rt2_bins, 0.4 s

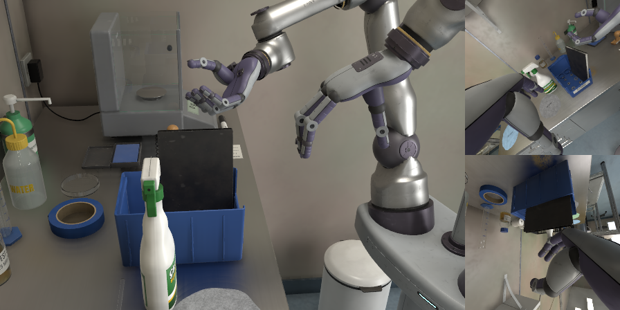R 531 -253 304, 90 12 41, 24 67 -70, 48, tips 16 19 137, 25 83 138, 6 84 138, -15 84 134. L 407 66 298, 0 0 -100, -93 36 0, 106, tips 17 12 136, 28 -115 137, 6 -116 138, -18 -116 134. Camera 840 607 643, -36 -80 -48, -91 41 1

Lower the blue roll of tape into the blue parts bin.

0 154 112 124 28 102 154 138 128 128 128 128 128 128 128 128 128 128 128 128 128 128 128 128 128 128 0 128 128 128 128 128 128 128 128 128 128 128 128
